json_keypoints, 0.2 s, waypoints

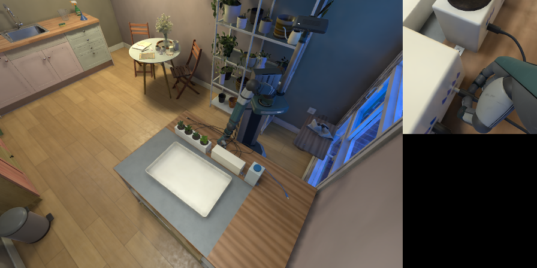R 398 -420 851, 68 8 -73, -53 -64 -56, 1, tips 19 35 106, 18 57 108, 6 45 63. Base. Camera 1271 -690 2159, -63 6 -77, 8 100 2
{"arm": {"points": [316.3, -429.9, 938.3, 403.2, -413.0, 856.6, 392.0, -426.6, 844.7], "thumb": [18.5, 34.8, 105.7], "index": [18.4, 56.9, 107.9], "middle": [6.4, 45.1, 62.7]}, "base": [0.0, 0.0, 0.000]}

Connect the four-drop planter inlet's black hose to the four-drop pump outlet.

{"arm": {"points": [319.2, -431.1, 939.3, 405.8, -414.4, 857.3, 395.0, -427.5, 845.7], "thumb": [19.5, 43.8, 102.7], "index": [20.4, 45.9, 101.9], "middle": [6.4, 45.9, 61.9]}}
